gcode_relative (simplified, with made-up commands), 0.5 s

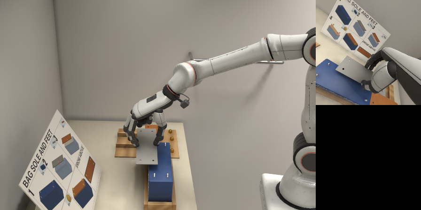R 621 -37 161, 1 -1 -100, 99 17 1, 51, tips 21 30 177, 33 100 178, 9 104 178, -14 60 80, -31 59 72. Base. Camera 431 1059 862, 12 -89 -45, -99 -16 4

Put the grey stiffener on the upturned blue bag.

G91 G1 X-1.4 Y3.9 Z-0.1 A0.0 B0.0 C0.0 S36.1
